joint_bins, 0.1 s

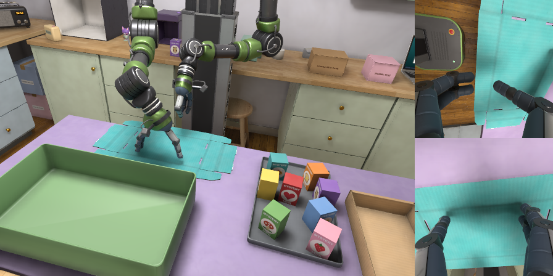R joints -17 18 70 39 -77 102, 548 -4 37, 0 0 -100, -1 -100 0, 125, tips 0 -71 147, 12 71 147, -12 71 148. L joints -49 -17 112 -39 -65 -124, 360 16 70, 14 0 -99, 99 -1 14, 29, tips 0 24 130, 12 -23 130, -12 -23 130. Torso joints 717. Base. Camera 1205 279 577, -81 -15 -57, -23 97 6

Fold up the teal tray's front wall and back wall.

129 132 122 129 129 126 255 128 128 128 128 128 128 128 129 128 126 129 125 127 128 131 60 128 128 128 128 128 128 128 128 128 128 128 128 128
